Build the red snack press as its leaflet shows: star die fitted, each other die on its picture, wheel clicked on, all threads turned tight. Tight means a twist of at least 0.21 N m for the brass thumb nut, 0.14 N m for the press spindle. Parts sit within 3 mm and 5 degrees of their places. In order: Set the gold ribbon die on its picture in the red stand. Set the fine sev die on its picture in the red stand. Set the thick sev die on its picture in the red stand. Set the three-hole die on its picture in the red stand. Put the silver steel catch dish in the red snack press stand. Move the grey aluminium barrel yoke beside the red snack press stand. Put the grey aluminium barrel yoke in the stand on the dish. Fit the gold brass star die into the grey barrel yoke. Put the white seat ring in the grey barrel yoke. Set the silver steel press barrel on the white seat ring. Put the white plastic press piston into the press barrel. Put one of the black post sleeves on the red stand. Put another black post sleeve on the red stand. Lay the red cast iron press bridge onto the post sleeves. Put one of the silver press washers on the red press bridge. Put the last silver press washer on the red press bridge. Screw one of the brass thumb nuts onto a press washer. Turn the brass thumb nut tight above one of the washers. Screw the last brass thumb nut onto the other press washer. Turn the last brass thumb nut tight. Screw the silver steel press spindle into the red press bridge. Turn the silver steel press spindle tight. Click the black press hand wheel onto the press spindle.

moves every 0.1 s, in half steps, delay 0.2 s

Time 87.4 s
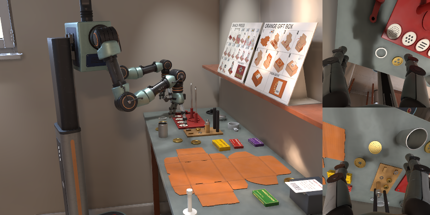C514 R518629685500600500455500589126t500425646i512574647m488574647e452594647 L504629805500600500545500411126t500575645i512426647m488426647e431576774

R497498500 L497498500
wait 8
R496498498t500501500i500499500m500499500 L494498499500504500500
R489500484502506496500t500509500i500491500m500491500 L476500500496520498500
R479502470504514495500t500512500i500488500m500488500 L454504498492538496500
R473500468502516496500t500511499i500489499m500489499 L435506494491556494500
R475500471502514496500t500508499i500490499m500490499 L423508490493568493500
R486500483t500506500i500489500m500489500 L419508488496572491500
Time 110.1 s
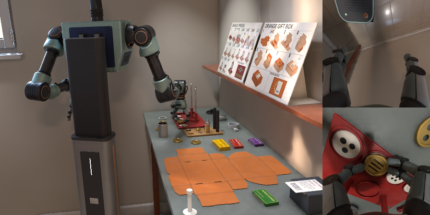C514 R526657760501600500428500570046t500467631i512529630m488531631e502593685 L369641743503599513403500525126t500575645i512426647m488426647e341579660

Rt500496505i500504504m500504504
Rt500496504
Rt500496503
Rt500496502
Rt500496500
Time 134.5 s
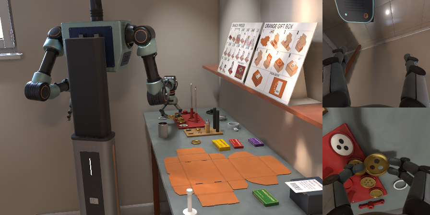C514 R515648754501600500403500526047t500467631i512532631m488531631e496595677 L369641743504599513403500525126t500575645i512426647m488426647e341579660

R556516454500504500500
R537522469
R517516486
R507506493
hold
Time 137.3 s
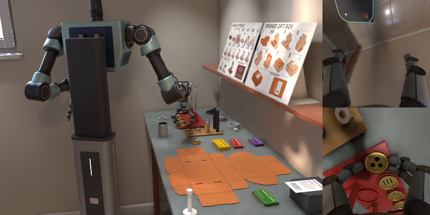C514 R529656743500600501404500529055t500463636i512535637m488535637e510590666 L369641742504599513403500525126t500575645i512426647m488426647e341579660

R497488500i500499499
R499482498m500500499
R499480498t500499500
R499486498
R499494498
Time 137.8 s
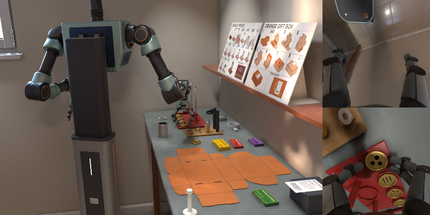C514 R529652743501600500404500529056t500463637i512536637m488537638e511589665 L369641743503599513403500525126t500575645i512426647m488426647e341579660

hold
hold
R492480489t500493507i500508509m500508509
R481462477502500499500t500485509i500517509m500516509
R468464457504498499500t500479507i500521507m500520507
R456478440m500514502
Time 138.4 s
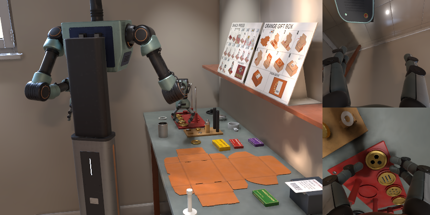C514 R528649741501600500404501529067t500458641i512542643m488542643e513588662 L369641743503599513403500525126t500575645i512426647m488426647e341579660

R449490433504498499500
R452496438504498499500
R459498448503498500500
R472500463503500500500
R486500483
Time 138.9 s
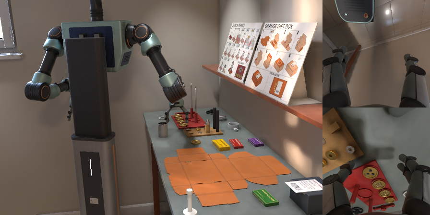C514 R516645726502600504404500527102t500440645i512559647m488559647e512581643 L369641742503599513403500525126t500575645i512426647m488426647e341579660

hold
R500500500
hold
B500499500
B505491501
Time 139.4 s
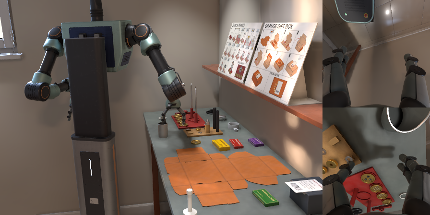C514 R513645722501600505404500527102t500440645i512559647m488559647e512580640 L369641742503599513403500525126t500575645i512426647m488426647e341579660

B513479502
B520469502
B523465502
B519470502
B511482502
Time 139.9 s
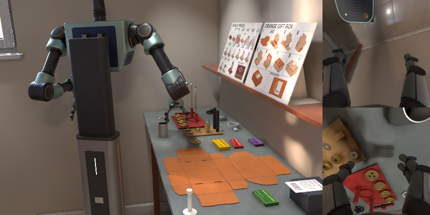C514 R523645726502600505404500527102t500440645i512559647m488559646e525580645 L378641745504599513403500525126t500575645i512426647m488426647e355579664

hold
B500501500
B500501500
B501499500
B502497500
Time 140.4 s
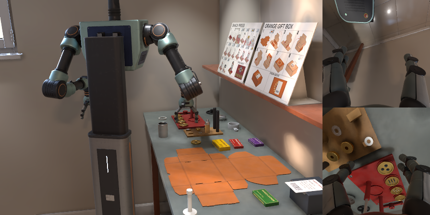C514 R531645729501600505404500527102t500440645i512559647m488559646e530580647 L387641748503599513403500524126t500575645i512426647m488426647e358579665

B503495500
B504494501
B504494501
B503494500
B503494500
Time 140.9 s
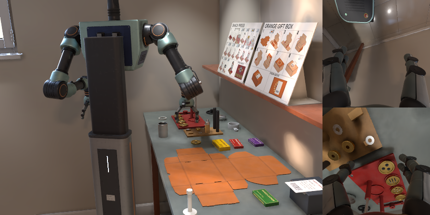C514 R534646730501600505404500526102t500440645i512559647m488559646e533580648 L389641749503599513403500524126t500575645i512426647m488426647e363579666

B504493501
B505493501
B506492500
B506492500
B505491501
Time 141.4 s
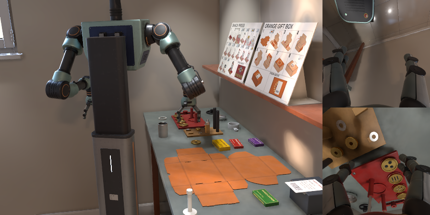C514 R537645731501600505404500526102t500440645i512559647m488559646e537580650 L393641750503599513403500524126t500575645i512426647m488426647e367579667

B505491501
B506491501
B506492501
B505491501
B505491500
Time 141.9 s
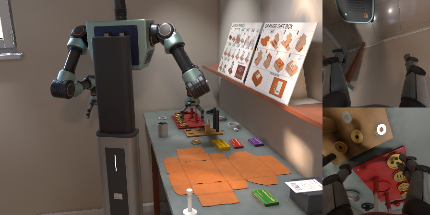C514 R543645734501600505403500526102t500440645i512559647m488559646e543580652 L398641752503599513403500524126t500575645i512426647m488426647e372579669

B506491500
B506491501
B505491501
B505492501
B505493501
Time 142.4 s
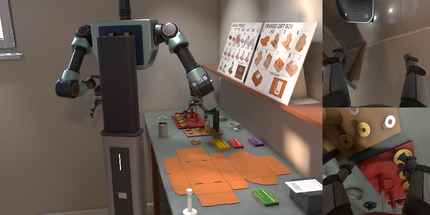C514 R548645736501600505403500526102t500440645i512559647m488559646e549580654 L403641753503599513403500524126t500575645i512426647m488426647e378579670

R497498500 B505493500
B504493500
B504494501
B504494501
B503495500
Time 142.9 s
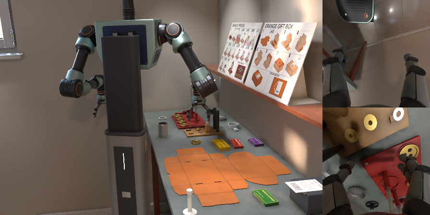C514 R552645737501600505403500526102t500440645i512559647m488559646e553580656 L408641755503599513403500523126t500575645i512426647m488426647e382579672

B503496500
B502497500
B502497500
hold
B501499500
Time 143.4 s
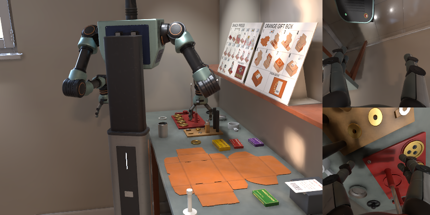C514 R555645739501600505403500525102t500440645i512559647m488559646e555580657 L410641756503599513403500523126t500575645i512426647m488426647e384579673

hold
hold
hold
hold
hold
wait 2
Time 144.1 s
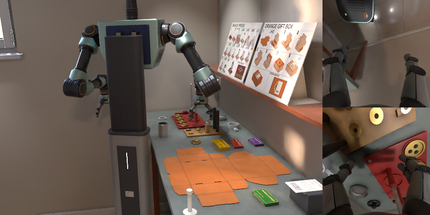C514 R555645739501600505403500525102t500440645i512559647m488559646e556580657 L411641756503599513403500523126t500575645i512426647m488426647e385579673

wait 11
R489472508505512497500
R475444517508526494500
R467424526513536494500
R465412534515542494500
R476412543513546498500
R489418554509552503500
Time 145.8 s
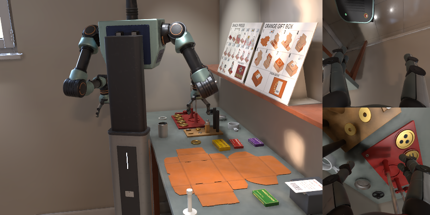C514 R550632743507599512411501545102t500440645i512559647m488559646e549584658 L411641756503599513403500523126t500575645i512426647m488426647e385579673

R513438561505558511500
R536464565501562516500
R550498565497562517500
R549524563495562513500
R537542553492550506500
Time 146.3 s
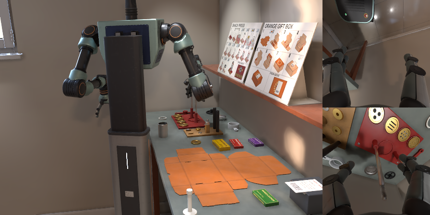C514 R553616759507599514446492584102t500440645i512559647m488559646e554589680 L411641756503599513403500523126t500575645i512426647m488426647e385579673

R524554542492538499500
R521572534494526495500
R523586530494518495500
R525586522495512496500
R525578514497506500500
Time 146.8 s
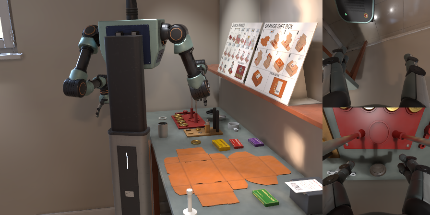C514 R562632772507600503483498599102t500440645i512559647m488559646e546593695 L411641756503599513403500523126t500575645i512426647m488426647e385579673

R523568508500502503500
R522554504500500507500
R521542502501500509500
R519536503501500509500
R513522501499500506500
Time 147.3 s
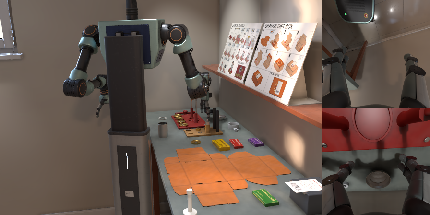C514 R569651776504600500488501599102t500440645i512559647m488559646e547592699 L411641756503599513403500523126t500575645i512426647m488426647e385579673

R504508499500498503500
hold
hold
R500498497
hold
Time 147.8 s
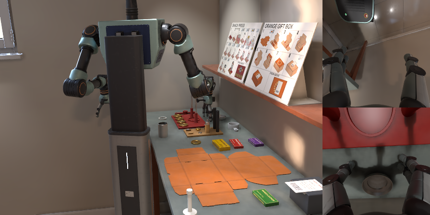C514 R571656776500600500487500599102t500440645i512559647m488559646e549592700 L411641756503599513403500523126t500575645i512426647m488426647e385579673

R500500500500502500500
R503498505500510500500
R508498509500518500500
R512498511500522500500
R515498511500520500500
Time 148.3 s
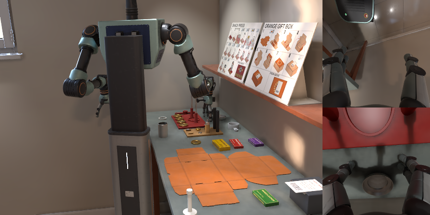C514 R572656777500600500490500600102t500440645i512559647m488559646e549592701 L411641756503599513403500523126t500575645i512426647m488426647e385579673

R523498506500514500500
R532498500
R536498499
R537498496
R537498496
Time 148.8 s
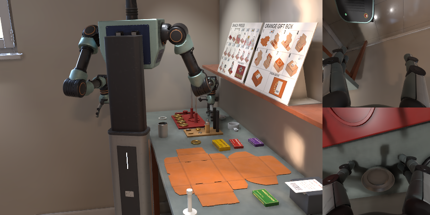C514 R578656779500600499505501600102t500440645i512559647m488559646e552590704 L411641756503599513403500523126t500575645i512426647m488426647e385579673

R537498496
R535500498
R529502497
R518500497
hold
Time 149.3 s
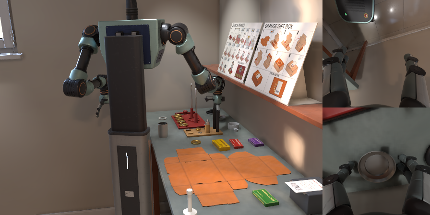C514 R588656778500600499505501600102t500440645i512559647m488559646e558587706 L411641756503599513403500523126t500575645i512426647m488426647e385579673

R499498498
Rt500506500i500496500m500495500
Rt500514500i500488500m500488500
Rm500488500
Ri500488499m500489499
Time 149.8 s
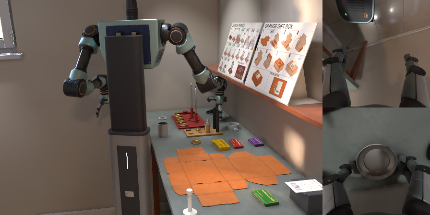C514 R590656778500600500505500600091t500446645i512555647m488554646e559586706 L411641756503599513403500523126t500575645i512426647m488426647e385579673

Rt500496500i500501500m500499500
Rt500499501i500497501m500496501
Rt500507501i500494501m500493501
Rt500513500i500488500m500488500
hold
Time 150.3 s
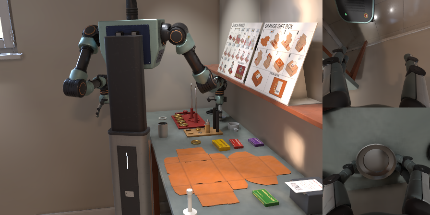C514 R590656778500600499505501600082t500448646i512548647m488547647e559586706 L411641756503599513403500523126t500575645i512426647m488426647e385579673

Rt500516499i500485499m500485499
hold
Rm500485499
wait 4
R496496498
hold
hold
hold
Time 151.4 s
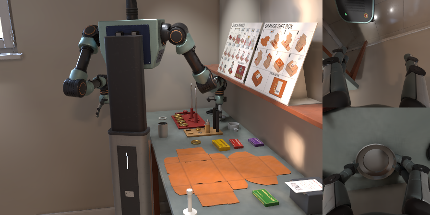C514 R590656778500600500505500600080t500450646i512547647m488546647e559586706 L411641756503599513403500523126t500575645i512426647m488426647e385579673

R487494495503504500500
R473488492506508501500
R466488500506504501500
R462492512504500499500
R461494525504502499500
R461494535504510499500
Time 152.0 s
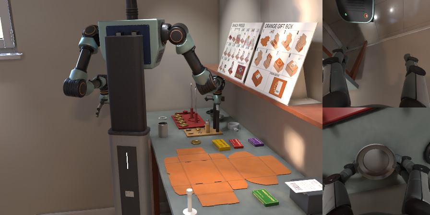C514 R585655778499600503508497600080t500450646i512547647m488546647e558587702 L411641756503599513403500523126t500575645i512426647m488426647e385579673

R465494541506524501500
R473494541511540505500
R485490537515550507500
R490490534517556510500
R486488536521548512500
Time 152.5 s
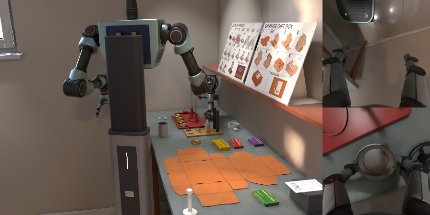C514 R576654789499600510530491595080t500450646i512547647m488546647e551590708 L411641756503599513403500523126t500575645i512426647m488426647e385579673

R480486534525530512500
R478482518528506498500
R481476497527486483500
R490468475524472471500
R501462463516466464500
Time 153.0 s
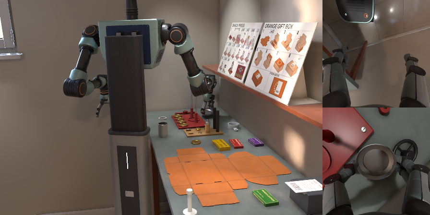C514 R571650797499595532554474580080t500450646i512547647m488546647e549592700 L411641756503599513403500523126t500575645i512426647m488426647e385579673

R504458463503468469500
R499454471492474479500
R495452479483480490500
R490452482478482496500
R488452486477484499500
